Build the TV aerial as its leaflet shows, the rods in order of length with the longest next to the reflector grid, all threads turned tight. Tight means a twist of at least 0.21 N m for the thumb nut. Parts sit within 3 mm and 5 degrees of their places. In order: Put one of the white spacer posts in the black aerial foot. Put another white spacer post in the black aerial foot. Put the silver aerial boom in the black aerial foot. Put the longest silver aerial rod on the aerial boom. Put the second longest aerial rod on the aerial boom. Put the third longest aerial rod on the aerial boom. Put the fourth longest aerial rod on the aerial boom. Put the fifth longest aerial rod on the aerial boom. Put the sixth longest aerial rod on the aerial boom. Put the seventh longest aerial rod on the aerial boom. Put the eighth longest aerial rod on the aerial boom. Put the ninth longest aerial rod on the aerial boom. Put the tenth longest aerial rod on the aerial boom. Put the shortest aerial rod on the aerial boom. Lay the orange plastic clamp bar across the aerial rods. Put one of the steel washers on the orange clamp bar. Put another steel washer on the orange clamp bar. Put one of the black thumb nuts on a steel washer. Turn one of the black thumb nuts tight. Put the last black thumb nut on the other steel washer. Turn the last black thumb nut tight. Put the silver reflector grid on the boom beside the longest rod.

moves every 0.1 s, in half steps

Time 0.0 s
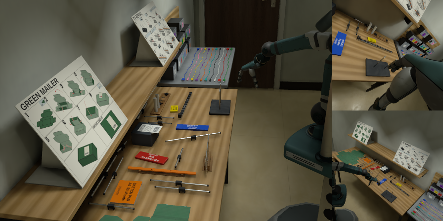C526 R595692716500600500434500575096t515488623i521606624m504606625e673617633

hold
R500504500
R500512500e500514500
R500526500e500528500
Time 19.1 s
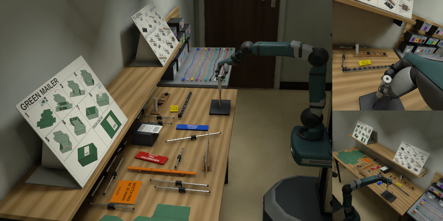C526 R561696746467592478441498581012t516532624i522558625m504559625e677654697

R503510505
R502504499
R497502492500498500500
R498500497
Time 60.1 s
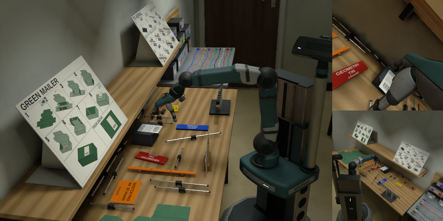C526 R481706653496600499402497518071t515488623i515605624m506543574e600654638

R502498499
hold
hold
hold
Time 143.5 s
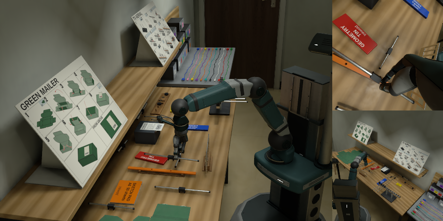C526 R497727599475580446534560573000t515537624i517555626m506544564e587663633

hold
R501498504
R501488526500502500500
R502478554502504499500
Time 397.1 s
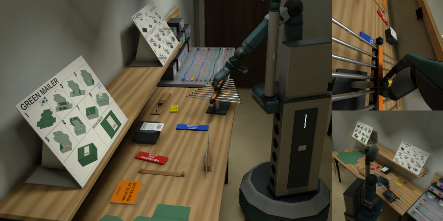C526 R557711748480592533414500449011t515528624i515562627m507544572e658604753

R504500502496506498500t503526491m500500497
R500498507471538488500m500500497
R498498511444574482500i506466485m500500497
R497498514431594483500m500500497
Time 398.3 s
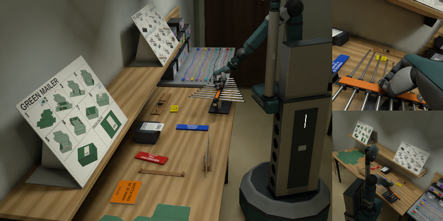C526 R557711749481592466413499549000t524542621i518546623m507545563e659604753

Rt494512495
Rt491497503i499506502m500499511
hold
R501500502t491499502
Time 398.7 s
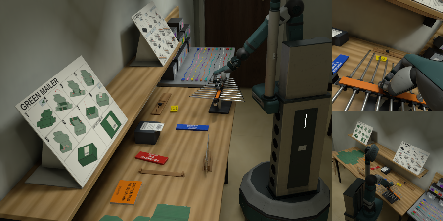C526 R558711749481592466413499549000t521539624i517549625m507544572e659604753

Rt494503501
hold
Rt494504500
Rt495505498i501495498
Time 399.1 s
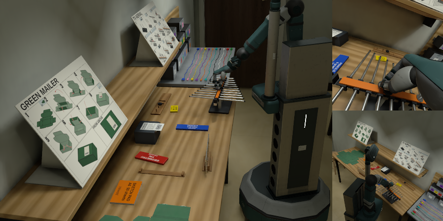C526 R558711749481592466413499549000t521540625i517552626m507544574e659604753

Rt494500498i500499499
Rt494491500i499509501
R500502500t494484500i498518500
Rt495483500i499518500
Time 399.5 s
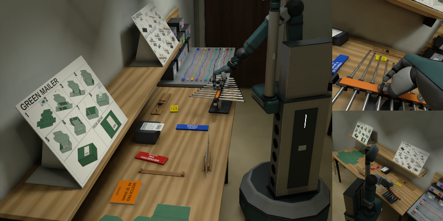C526 R558711749481592466413500549008t518531624i515563626m507544574e659604753

Rt495485500
Rt497490499
Rt499497500
Rt501501500
Rt501503500
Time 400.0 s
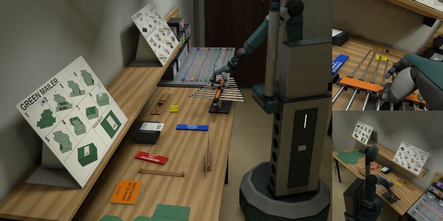C526 R558711749481592466413500549021t515521624i515571625m507544574e659604753

hold
Rt500501500
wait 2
R503500501513484498500
R506498501532464498500
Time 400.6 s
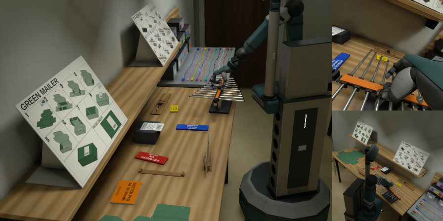C526 R558711749484594471409497542021t515522624i515571625m507544574e659604753

R504496499544450497500
R506498498547446498500
R506500498547444498500
R508500497547442498500
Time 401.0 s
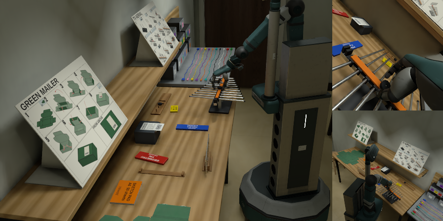C526 R560711750491600499400491503021t516521624i515571625m507544574e660604753

R507498496547442498500t499501500
R509500496545442499500
R508500497540450499500
R506502498533460499500
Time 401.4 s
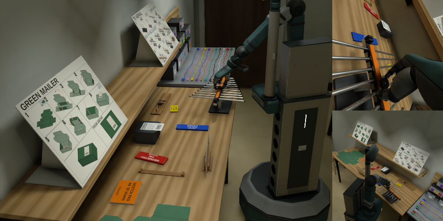C526 R561711751487596525407497464020t515522624i515571625m507544574e661604753

R503500498519476499500
R503500498507490500500
R502500499
R500500500500500500500
Rt500503500i500497500
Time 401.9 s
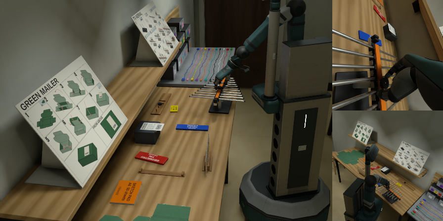C526 R561711751485594530410500456020t515522624i515571625m507544574e662604753

Rt500504500i500496500
Rt500504500i500496500
Rt500504500i500496500
Rt500503500i500496500
Rt500503500i499500500
Ri500496499
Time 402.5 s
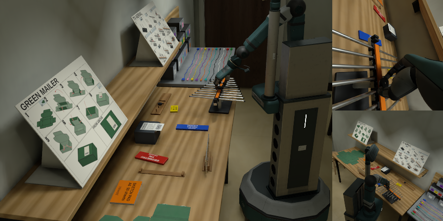C526 R561711751485594530410500457012t515528624i515566625m507544573e662604753

Rt501512497i502487496m500500498
Rt502521493i504478492m500500497
Rt502524491i504475490m500500497
R501500502499502498500t503524491m500500497
R498500504479528494500i503476491m500500497
R496498508455562487500m500500497
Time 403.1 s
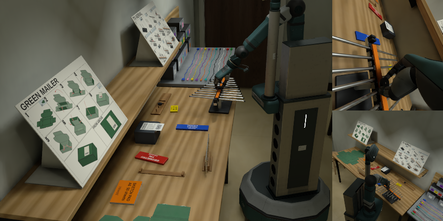C526 R561711751491597522405499468010t513529624i515565625m507544569e661604753

R496498512442582488500m500500497
R500500514439586495500
R504500517438588505500t511525492m500500497
R508502516438586515500
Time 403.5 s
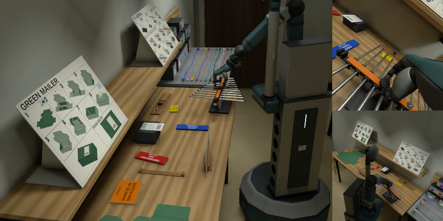C526 R561711751494598482404499528009t507530623i515564625m507544566e660604753

R508502512457560514500t514524492m500500497
R506502508480528506500
hold
Rt515523492m500501499
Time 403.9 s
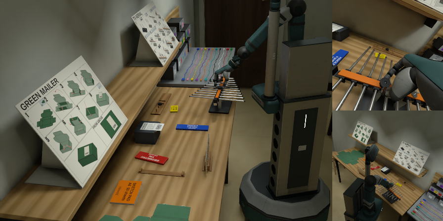C526 R561711751485594470411500546009t508531623i516564625m507545563e662604753

Rt513520494i503480493
Rt505508498i501491498
Rt500499500i500501500m500499501
R502500503t500497500i500503500
Rt500495500i499504500
Rt503493501i499505500m500499504
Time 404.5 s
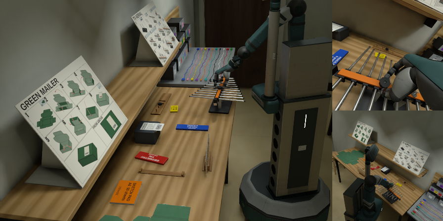C526 R561711752485594470411500546013t508528623i516568625m507544564e662604753

Rt505494501i499505500m500500506
Rt506496501i500502500m499500506
Rm499500506
Rm500500505
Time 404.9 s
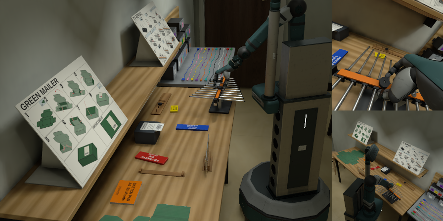C526 R561711752485594470411500546021t514522624i515572625m506543570e662604753

Rt501500500i500499500m500500502
Rm500500502
Rt501500500
R500500500501498502500
R499500498512484499500
